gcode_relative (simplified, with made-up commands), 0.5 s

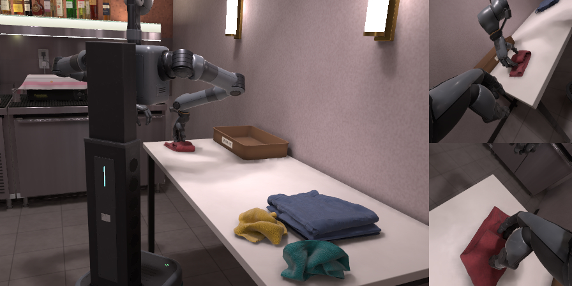R 414 -40 845, -24 -33 -91, 53 74 -41, 55, tips 17 11 124, 27 83 125, 6 82 125, -16 82 121. L 453 229 904, 6 -19 -98, -28 94 -20, 28, tips 17 -25 124, 26 -69 125, 6 -69 124, -15 -69 121. Base. Camera -1388 -1014 1367, 89 38 -25, 40 -91 4

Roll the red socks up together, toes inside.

T1 G91 G1 X3.1 Y5.7 Z-6.2 A-1.2 B0.8 C0.8 S42.3
T1 M100 (thumb) 0.1 6.4 0.1
T1 M100 (index) -0.2 -5.9 0.0
T1 M100 (middle) 0.0 -5.0 0.1
T1 M100 (ring) 0.4 -4.8 0.0
